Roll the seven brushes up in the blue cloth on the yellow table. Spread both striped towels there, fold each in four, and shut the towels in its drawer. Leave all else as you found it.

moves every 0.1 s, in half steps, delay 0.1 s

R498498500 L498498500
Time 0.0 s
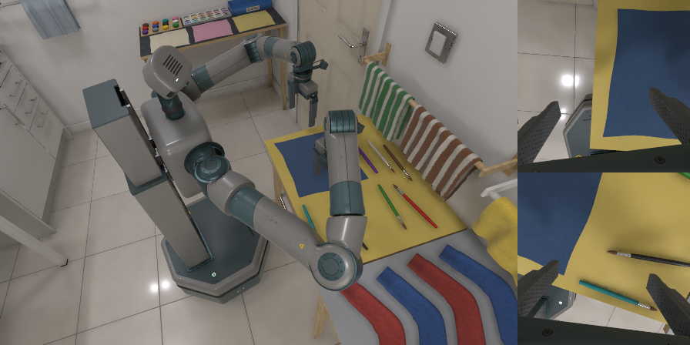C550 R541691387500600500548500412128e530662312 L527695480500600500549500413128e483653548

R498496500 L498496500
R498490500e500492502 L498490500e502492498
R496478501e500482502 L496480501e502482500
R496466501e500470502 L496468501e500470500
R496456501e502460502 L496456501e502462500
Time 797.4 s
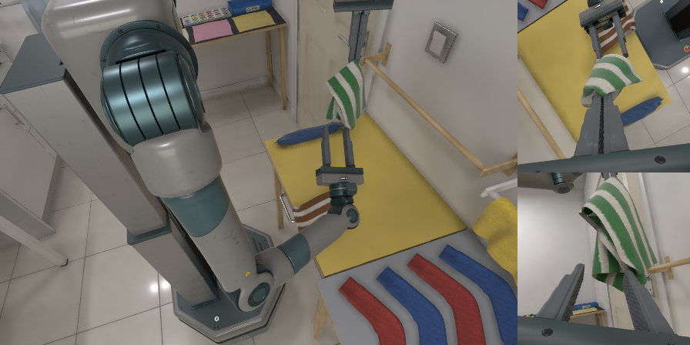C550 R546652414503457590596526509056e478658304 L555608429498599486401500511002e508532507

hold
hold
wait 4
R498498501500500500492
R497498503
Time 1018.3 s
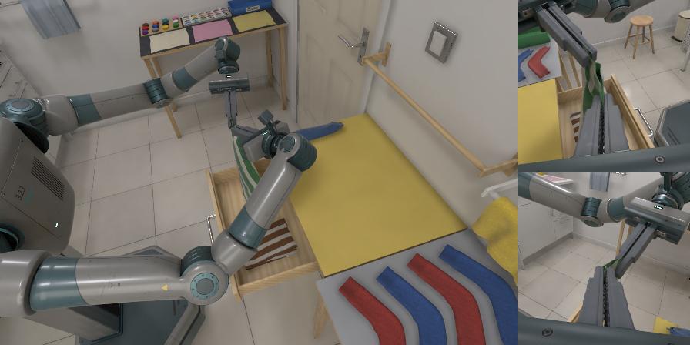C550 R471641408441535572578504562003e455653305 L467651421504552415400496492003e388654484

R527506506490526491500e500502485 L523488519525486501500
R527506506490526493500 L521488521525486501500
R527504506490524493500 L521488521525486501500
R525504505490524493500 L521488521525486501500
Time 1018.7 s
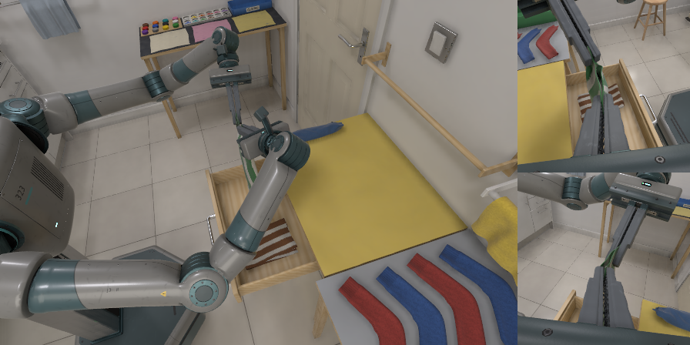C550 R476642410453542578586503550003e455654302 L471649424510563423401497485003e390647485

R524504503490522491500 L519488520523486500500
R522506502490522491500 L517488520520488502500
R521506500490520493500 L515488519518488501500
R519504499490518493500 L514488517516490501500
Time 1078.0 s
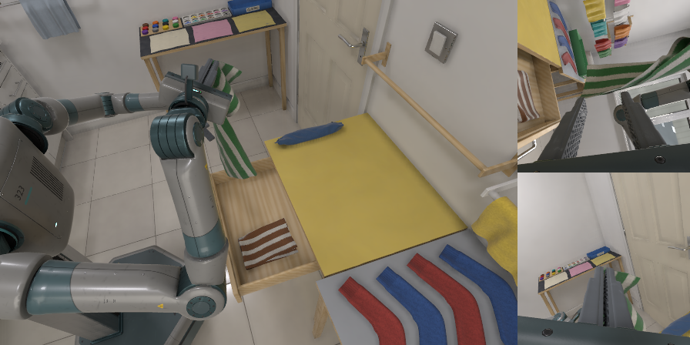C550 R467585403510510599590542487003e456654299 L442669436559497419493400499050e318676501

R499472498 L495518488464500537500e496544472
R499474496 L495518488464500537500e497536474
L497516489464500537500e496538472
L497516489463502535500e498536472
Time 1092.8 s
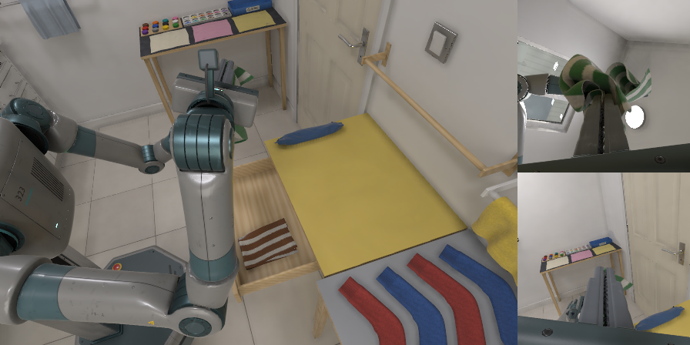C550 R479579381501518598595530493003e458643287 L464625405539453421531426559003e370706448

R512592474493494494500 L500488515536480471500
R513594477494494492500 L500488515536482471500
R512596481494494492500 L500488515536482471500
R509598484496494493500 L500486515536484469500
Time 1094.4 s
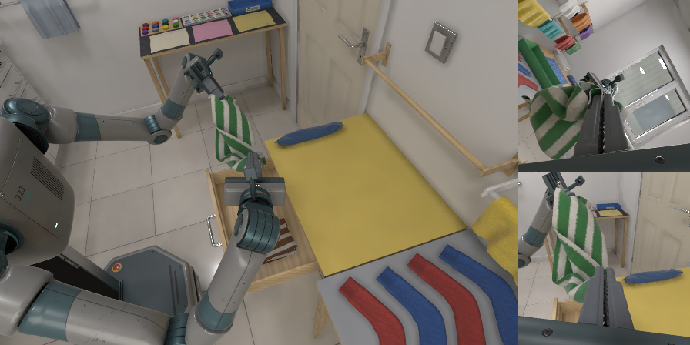C550 R484639377492529595599514504003e442678277 L465619414545492411463408490003e378687468

R492592521496494493500 L500488515539498468500
R491590522496494493500 L500488515537500467500
R491588524496494493500 L500488515536500469500
R490586526494494492500 L500488515536502469500
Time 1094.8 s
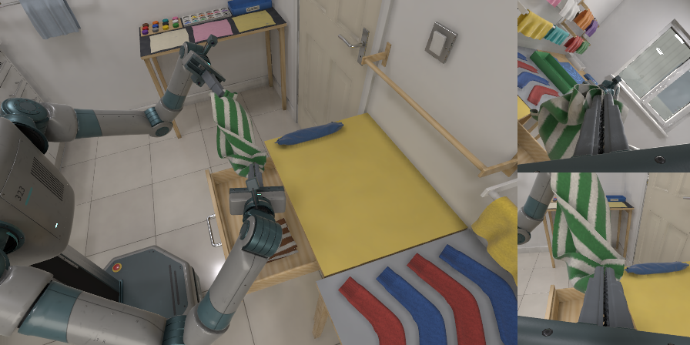C550 R484654380490532594599511507003e437685277 L466617417545502411448420472003e380681473

R488580528 L500488515536502469500
R487576530495496494500 L499488512536504469500
R485572531495496494500 L499488512536506469500
R485570531496496493500e480528525 L499488512536506469500
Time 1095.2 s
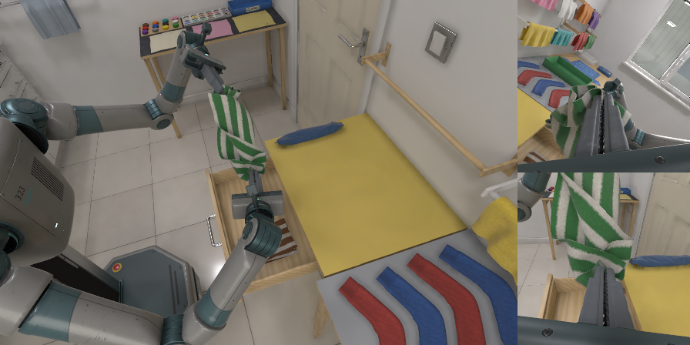C550 R482667385489535593599507509003e434690279 L466616419544512411435436459003e383674476

R484564533496496493500 L500488513534508470500
R484562533495496494500 L500488513534508470500
R484558533495496494500 L500488513534510470500
R484552533495496494500 L500488513533510472500
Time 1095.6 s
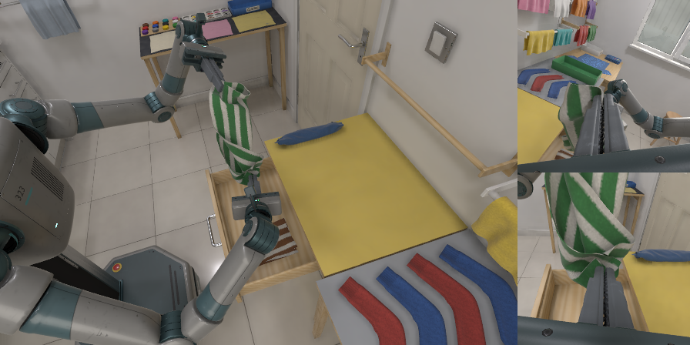C550 R480677390488537592599504511003e430694282 L466614421544522413425456451003e385668479

R484548533495496494500 L500488513533510472500
R484544533497496495500 L499488512533510472500
R485540531497496495500 L499488512531512474500
R485538529 L499488510531512474500
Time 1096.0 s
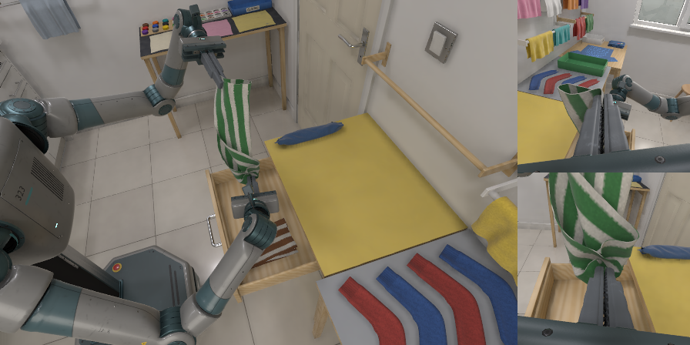C550 R478685395487539591599502513003e428697285 L467613423543531415417477450003e387661481

R486532527497498495500 L501488511530514476500
R486528525497498497500 L499490510528514475500
R489520516 L498490508522510482500
R493512508
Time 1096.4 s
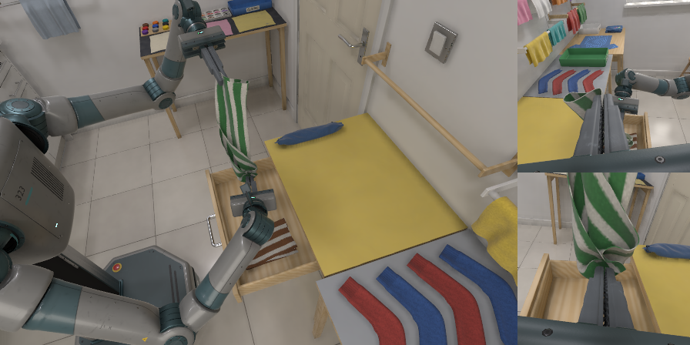C550 R476690400486540591599500515003e427699288 L467612425541539418411496454003e390655482

L498494501
hold
hold
hold
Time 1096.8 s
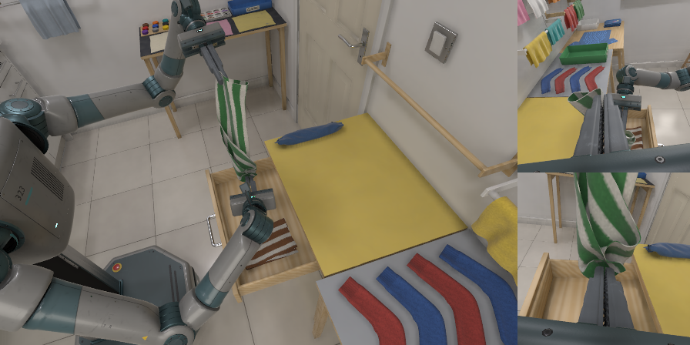C550 R475691401486540590599500515003e426699289 L467612425541541419411500455003e390652483

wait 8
R498502499500500500514
R498506501500500500523
R497508503
R498504501500500500505
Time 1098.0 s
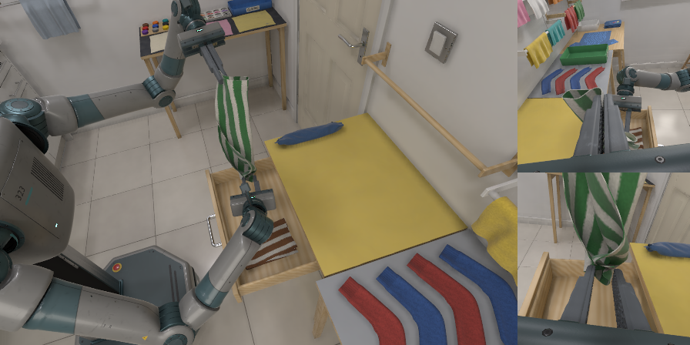C550 R475692401486541590599500515026e426699289 L467611426541541418411500455003e390653483

R503496482
R509488461500500500505
R515480442
R515476436
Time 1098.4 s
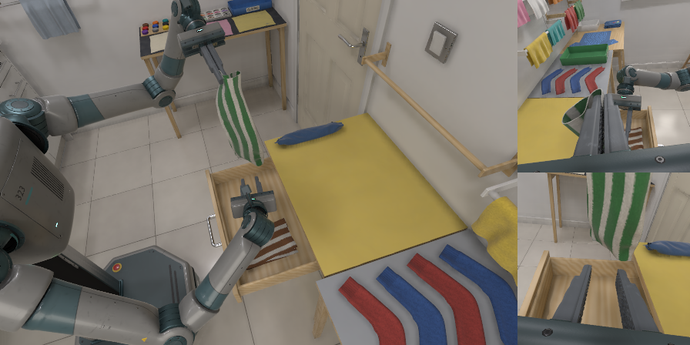C550 R476692398486541590599500515036e426699288 L467611426541541418411500455003e390653483

R515472444502498501500
R511468457
R508460467504496499500
R506452473506496500503
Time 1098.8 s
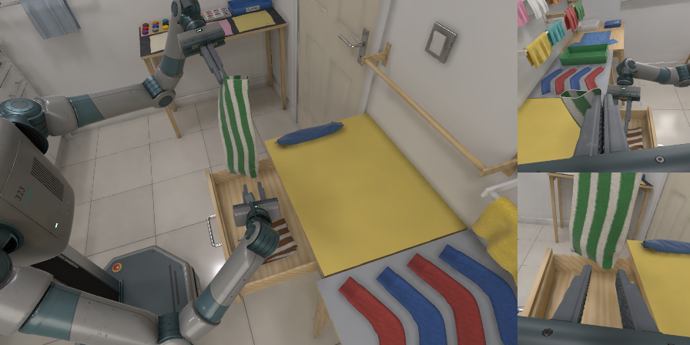C550 R479688390486540591599501515036e427697282 L467611425541541418411500455003e390653483

R505442475506496500500
R505432476508496502500
R506424481508494502500
R505418485510494503504
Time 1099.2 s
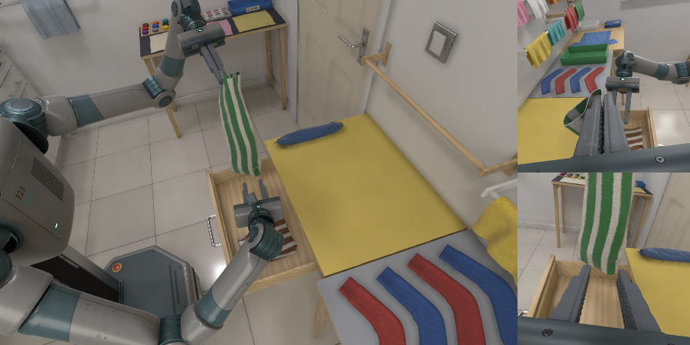C550 R480678386483536592598500518039e431693280 L467611425541541418411500455003e390653483

R503412488510494501500
R502408492510494501500
R499406496510494501500
R501402498512494503503
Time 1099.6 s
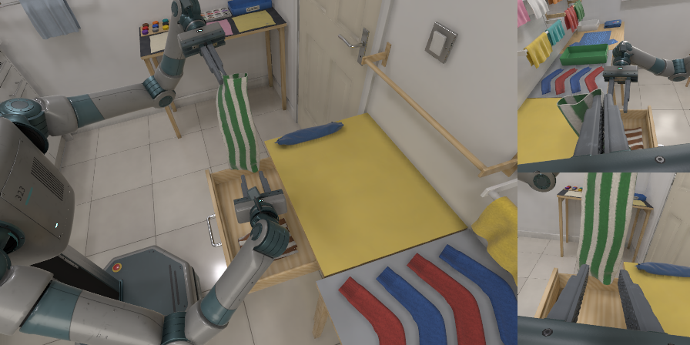C550 R481666385480532593598500521043e434690280 L467611425541541418411500455003e390653483

R501402498512494503500
R500404500512494503500
R500406500510494501500
R500410500510494501503
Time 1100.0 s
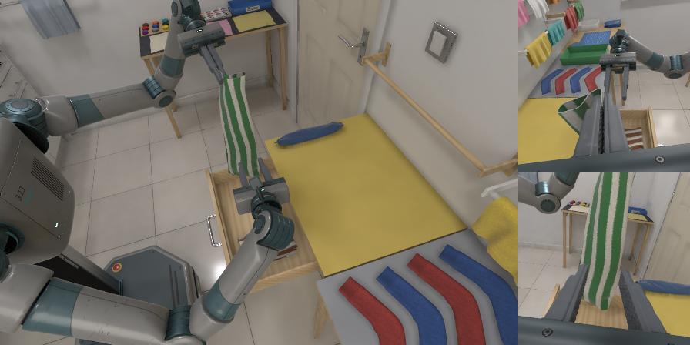C550 R481651385477526594597501524046e439684282 L467611425541541419411500455003e390653483

R500414500510494501500
R499418498510494503500
R499426498508496502500
R499432496508496502500
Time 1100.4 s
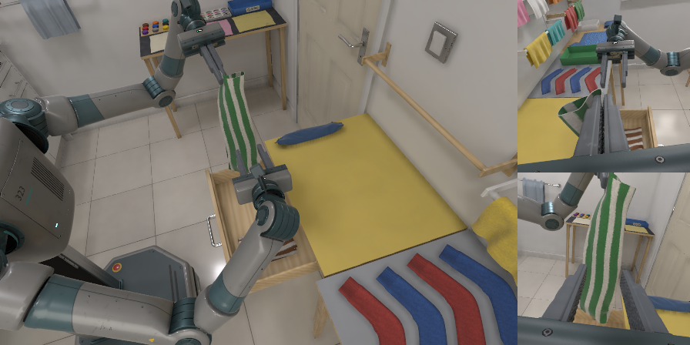C550 R481638385474521594596500527049e443678285 L467611425541541419411500455003e390653483

R499442496
R499450496506496502504
R499464498
hold
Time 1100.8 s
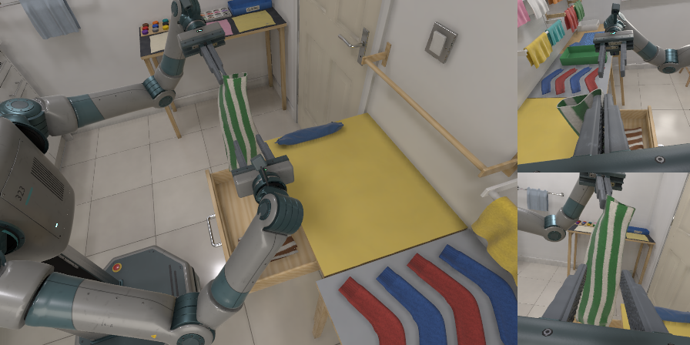C550 R482630384472518594596500529053e446674287 L467611425541541419411500455003e390653483

hold
hold
hold
hold
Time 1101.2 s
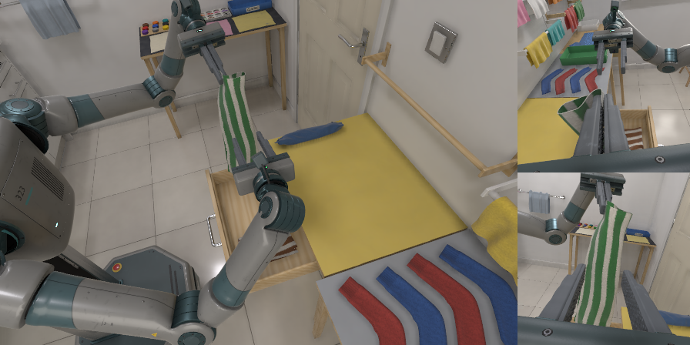C550 R482628384471518594596500529053e447673288 L467611425541541418411500455003e390653483

R499498498501500498503
hold
R499498498500500500494
hold
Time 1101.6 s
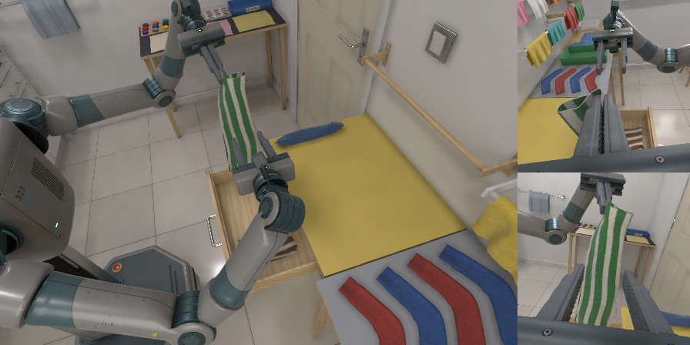C550 R482628384471518594596500529054e447673288 L467611425541541419411500455003e390653483

hold
hold
hold
hold
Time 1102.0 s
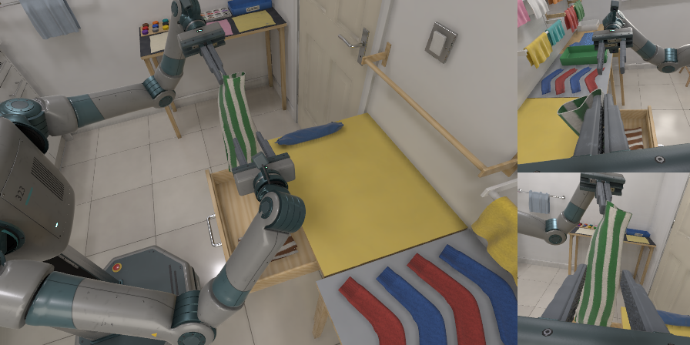C550 R482628384471518594596500529050e447673288 L467611425541541419411500455003e390653483

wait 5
L499500498501502498500
R496498499499500498500 L499502498501506496500
R498496499497500497500 L499504498502508494500
R498496499495500496504 L498506499502510492500
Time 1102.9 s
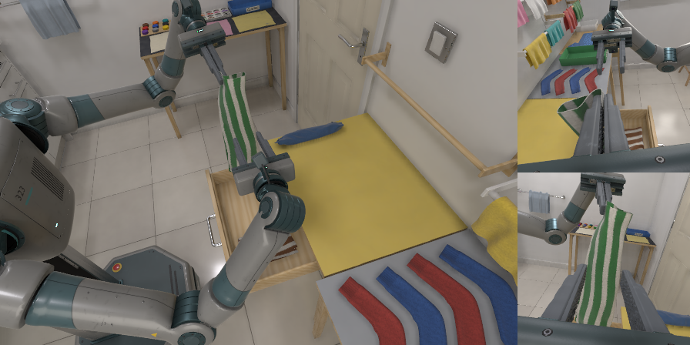C550 R482628384471518594596500529050e447672288 L467612425540541418410501457003e390653482

R498494499494500498500 L500508500503510490500
R496494499494498498497 L500508500503512490500
R496494499494498498500 L501510498505512489500
R496494499494498498500 L499510498505514489500
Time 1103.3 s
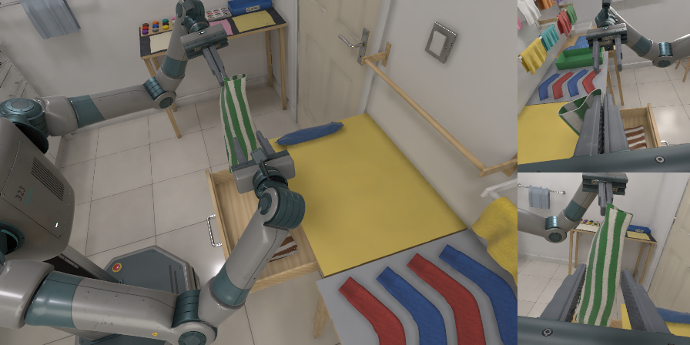C550 R482627384471521593596500530051e448671287 L467613426537540416408506462003e391653482

R498494499492498498500 L499510498506514487500
R498494499492498498500 L499510498506516487500
R498492499492498498500 L499512498506516487500
R496492499492498498505 L501514498506518487500
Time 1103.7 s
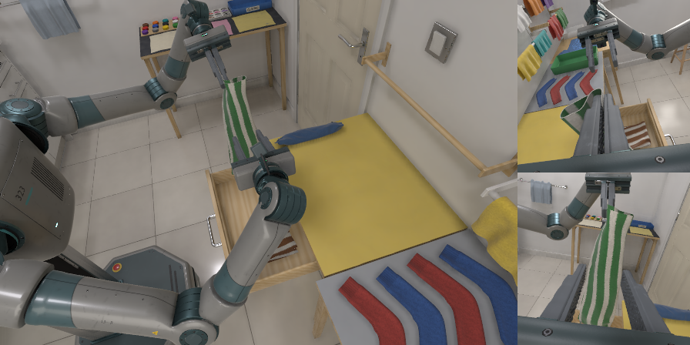C550 R482627384470525592595500531051e450668288 L467615425533540415406513469003e392654481

R496494499493498496500 L501514498506518485500
R498494499491498495500 L500514500506518485500
R498492499491500495497 L500514500506518485500
R498492499490500497500 L500514500505518485500e505494497
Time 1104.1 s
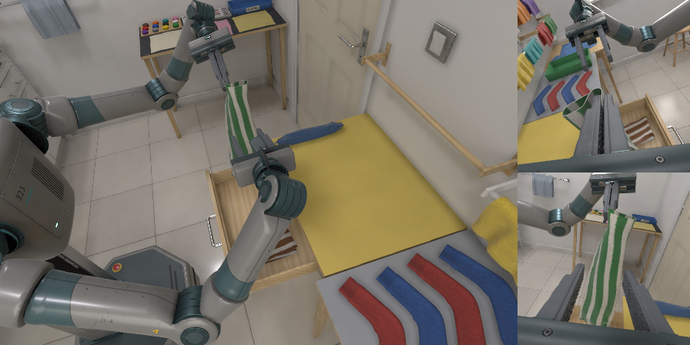C550 R482626384470529591595499532056e451665288 L468618425528541413404521479003e393654479

R498492499490498497500 L501514498505520485500e504490499
R498492499490498497500 L501516498506520485500e501486504
R498492499490498497500 L501516498506520485500e503482505
R496494501492498498500 L500514500506518485500e503484503
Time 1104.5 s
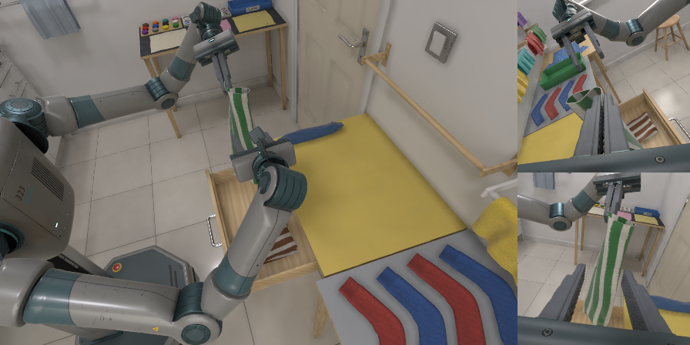C550 R482625385470534589595500532053e453661288 L468620425522541412405529490003e394652479

R496492499492498498504 L498514499506518485500e506486500
R498492499493498496500 L498512499506518485500
R498492499493498496500 L501514498506516485500
R498494499492498498500 L501512498506516485500e507486498
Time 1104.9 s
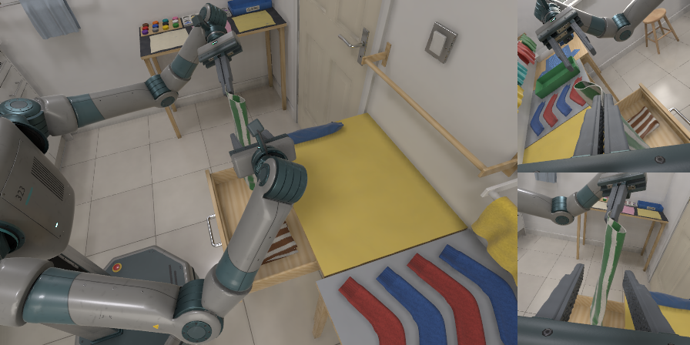C550 R482624385469539587594500533057e454658289 L469623425516543411407537500003e394650480

R496494499492498498500 L501512498506516487500e504482501
R496494499492500498500 L498510499506516487500e503478505
R496494499492500498500 L498510499503514488500e503482505
R498494499492500498503 L498510499503514488500e503484503
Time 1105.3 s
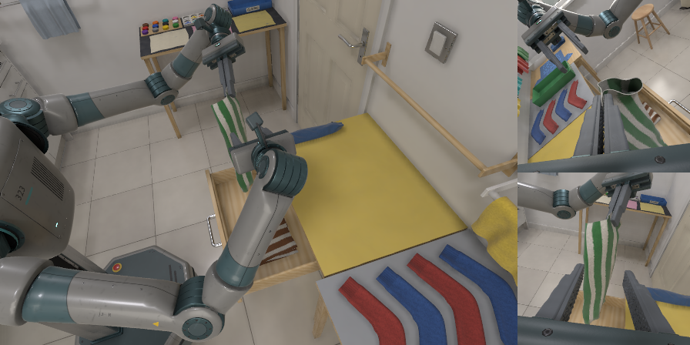C550 R481624385469542585594500534057e455655289 L469625425512545411410543510003e395648480

R498494499494498498500 L501510498503512490500e506486500
R498494499495498496496 L501508498503510490500
L501506498505510491500
R496496499496500499500 L499504498504508493500e504486499
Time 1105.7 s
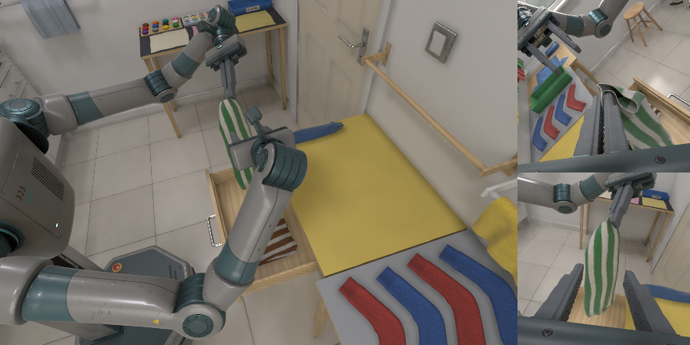C550 R481623385469546583594500535056e456652290 L469627425509546411413547516003e395646481

hold
R498496499498500499500
L496500499501502498500
hold
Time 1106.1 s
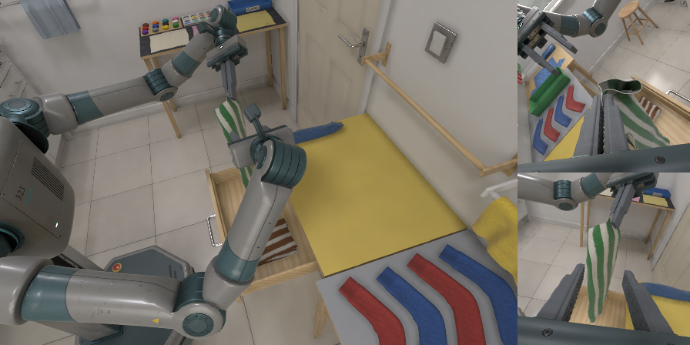C550 R481623385469547583594500535056e456651290 L469627425507547412415549519003e395645481

hold
L498498499
hold
hold
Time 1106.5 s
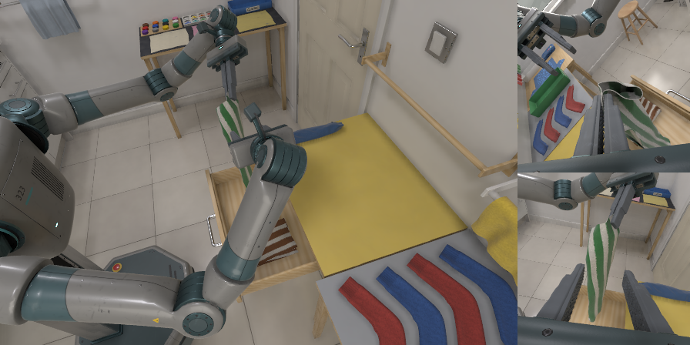C550 R481623385469547583594500535056e457651290 L469628425507547412415549520003e395645481

hold
hold
hold
hold
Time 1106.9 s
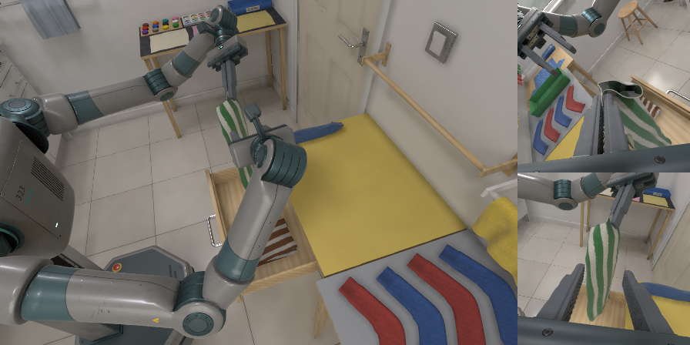C550 R481623385469547583594500535056e457651290 L469628425507547412415549520003e395645481

hold
hold
hold
hold
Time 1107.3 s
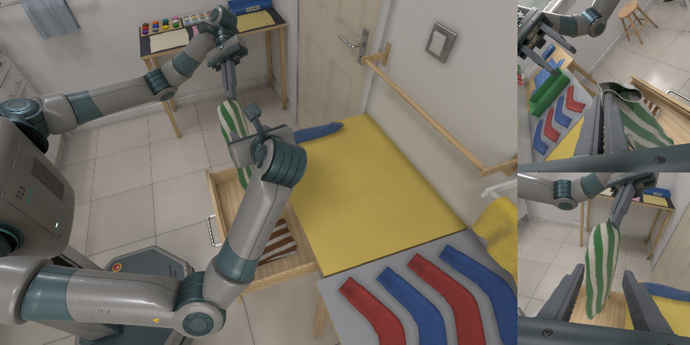C550 R481623385469547583594500535056e457651290 L469628425507547412415549520003e395645481

hold
hold
hold
hold
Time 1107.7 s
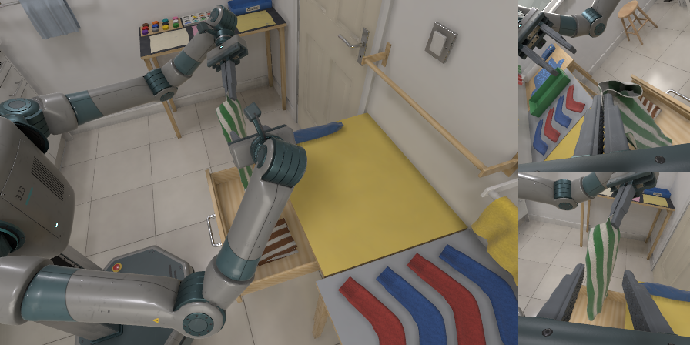C550 R481623385469547583594500535056e457651290 L469628425507547412415549520003e395645481

hold
hold
hold
hold
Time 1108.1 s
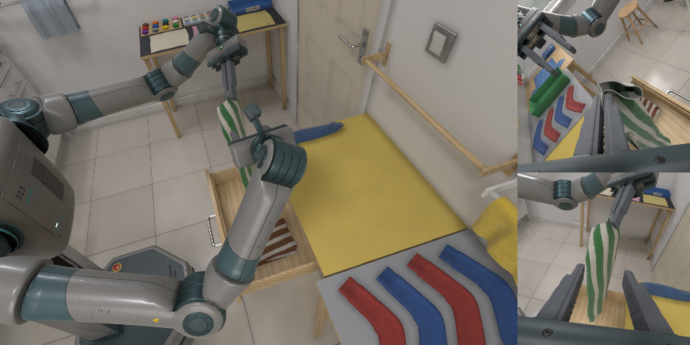C550 R481623385469547583594500535056e457651290 L469628425507547412415549520003e395645481

hold
hold
hold
hold
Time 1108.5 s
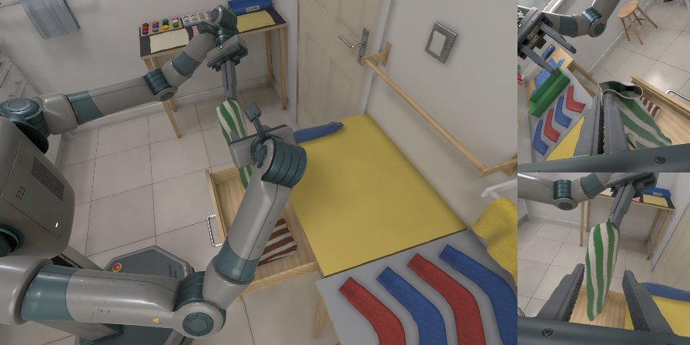C550 R481623385469547583594500535056e457651290 L469628425507547412415549520003e395645481

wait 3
R496498499 L498498499500496500500
R494498498500502500500 L498498499498492501500
R494498498500504500500 L498498499498488501500
R494498498 L496498499497488503500
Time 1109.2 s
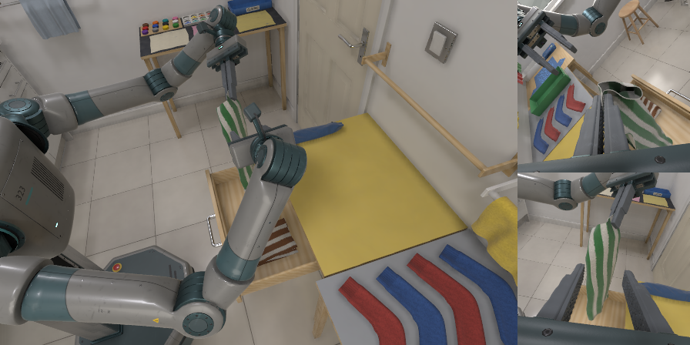C550 R481623385469547583594500535056e457651290 L469628426508547412415549518003e394645481

R494496498500504500500 L498498499498486501500
R494496500500506500500 L499496498497484503500
R492498500500506500500 L499498498497482503500
R492498500500506500500 L499498498497480503500
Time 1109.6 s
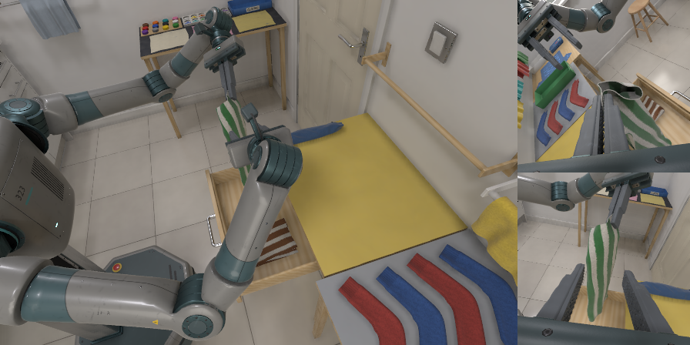C550 R481623385471547583595500533056e456652289 L469628426514546412413548511003e392648483

R490498499500506500500 L498498499497478503500
R492496500500506500500 L498496499497478503500
R492496500500508500500 L500498500497476503500
R492498500500508500500 L500498500497476503500
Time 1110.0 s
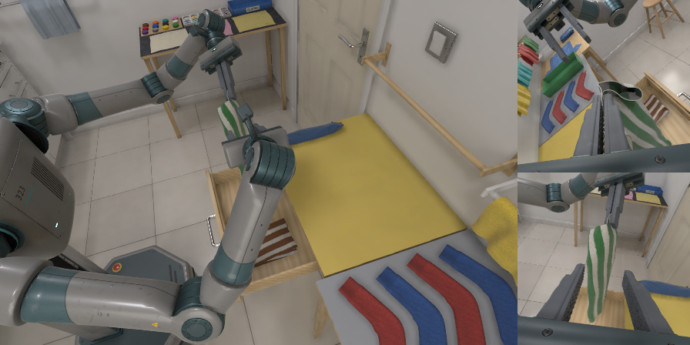C550 R480623385474547584596500529056e456653288 L470628426523545414412547501003e388651485

R492498500500508500500 L500498500497474503500
R490498499502508501500 L499498498496474505500
R490496499502508499500 L501498498496472505500
R490496499501508498500 L500496500496472505500
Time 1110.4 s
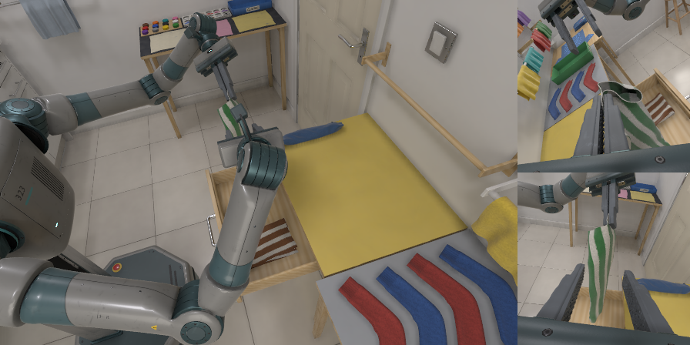C550 R479622385478547585597500525056e455654287 L470628426533544417411545488003e384653488

R490496499500508500500 L500498500496472505500
R490498499500508500500 L500496500494472505500
R490498499500508500500 L498498499494470505500e472506519
R490498499500510500500 L498498499496470505500
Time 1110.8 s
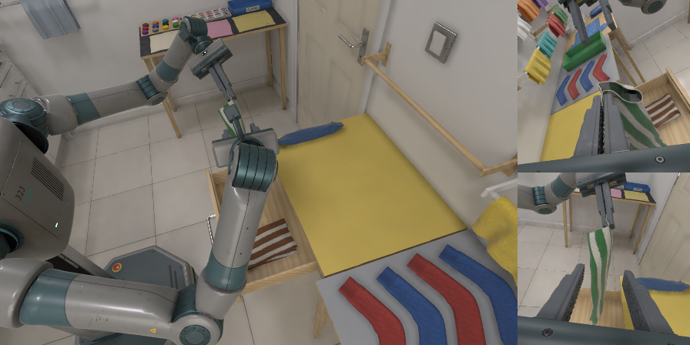C550 R478622386482547586598500521056e455655285 L470628426544544422413542474003e379655491

R489496501500510500500e496512501 L499498498496470505500
R489496501500510500500 L500498500497470503500
R489496501500508500500 L501498498496470505500
R490498499500508500500 L500498500496470505500
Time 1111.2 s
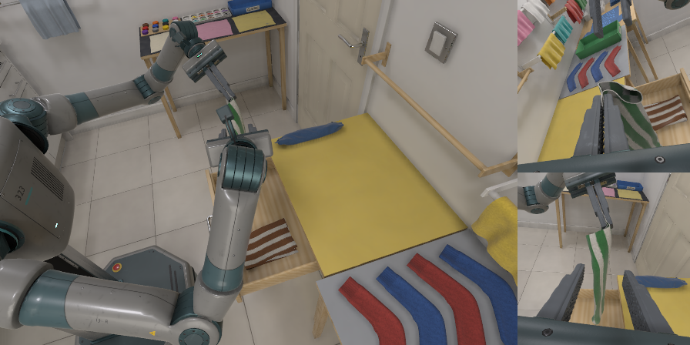C550 R476622386486547587599500515056e454657285 L470628426555544429417538459003e375656494

R490498499500508500500 L500498500496470505500
R490498499502508501500 L501496498497472503500
R490496499500508500500 L499498498497472503500
R490496499500508500500 L499498498497472503500
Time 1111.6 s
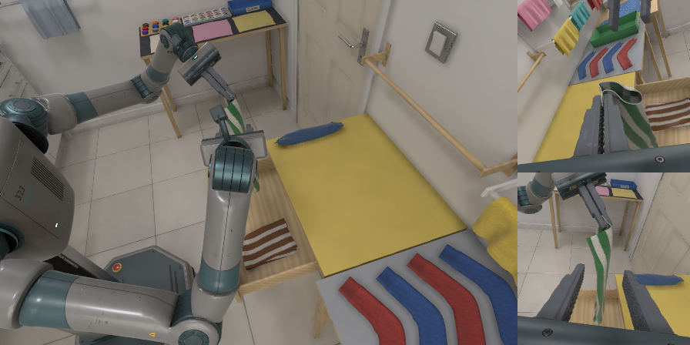C550 R475622386490547588599500511056e454658284 L471628426565544438424535446003e372656495

R490496499500508500500 L500498500496472505500
R492498500500508500500 L500498500496474505500
R492498500500508500500 L500496500496476505500
R492498500500508500500 L499498498497476503500
